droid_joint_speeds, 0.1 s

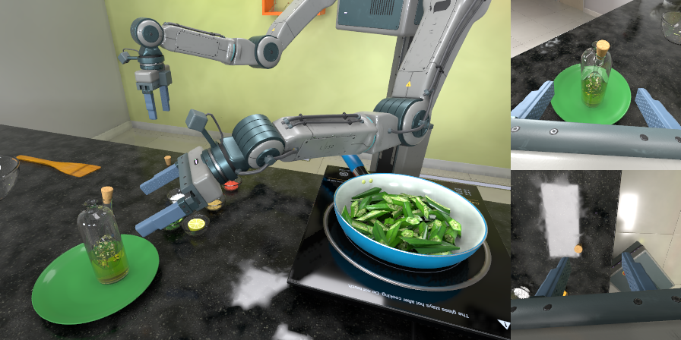R joints 52 -11 54 -7 -106 44, 753 -121 151, 0 -1 -100, -61 -79 0, 67. L joints 33 13 66 34 -37 -25, 851 337 137, 89 -15 -43, -17 -99 0, 108. Torso joints 916. Camera 861 798 431, -36 -80 -48, -91 41 -2

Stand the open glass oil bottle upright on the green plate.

[0.00, 0.00, 0.01, 0.00, -0.01, 0.00, 0.39, 0.00, 0.00, 0.01, 0.00, 0.00, 0.00, 0.01, 0.000]
